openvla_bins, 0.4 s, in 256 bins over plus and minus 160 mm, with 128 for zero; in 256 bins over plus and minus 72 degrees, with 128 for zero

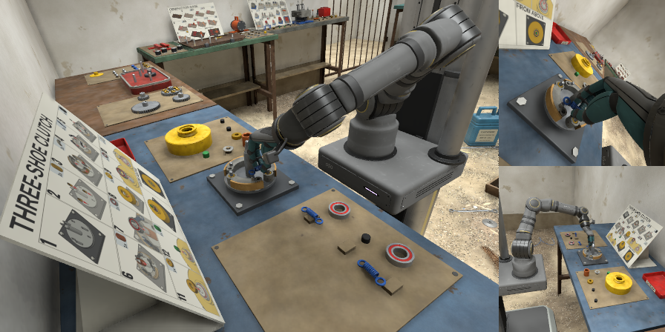R 25 -1 618, -4 73 68, -57 -58 59, 6, tips 13 30 104, 20 49 105, 5 49 106. Base. Camera 405, -8 -84 -54

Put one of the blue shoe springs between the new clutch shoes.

129 132 131 130 124 124 0 128 128 128 128 128 128 128 128 128 128 128 128
